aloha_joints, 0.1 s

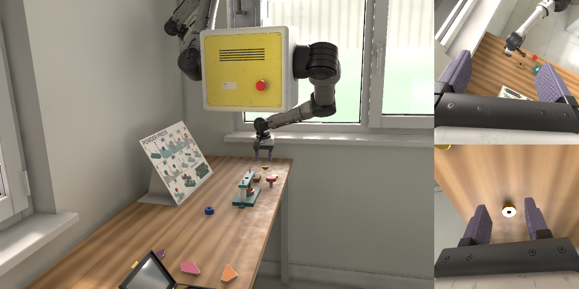R joints 60 -1 -101 69 -115 71 -112, 458 93 72, 0 0 -100, -15 99 0, 50. L joints 150 -5 125 113 -111 -100 37, 419 360 615, 33 -75 -57, -91 -40 0, 94. Torso joints 534. Base. Camera -1312 -434 620, 89 39 -25, 39 -92 -4
[2.620, -0.086, 2.185, 1.967, -1.945, -1.750, 0.644, 1.00, 1.052, -0.017, -1.757, 1.202, -2.013, 1.242, -1.951, 0.53, 0.534, 0.000, 0.000, 0.000]

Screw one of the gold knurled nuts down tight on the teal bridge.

[2.620, -0.086, 2.185, 1.968, -1.946, -1.750, 0.644, 1.00, 1.030, -0.091, -1.747, 0.972, -1.977, 1.182, -2.101, 0.53, 0.534, 0.000, 0.000, 0.000]
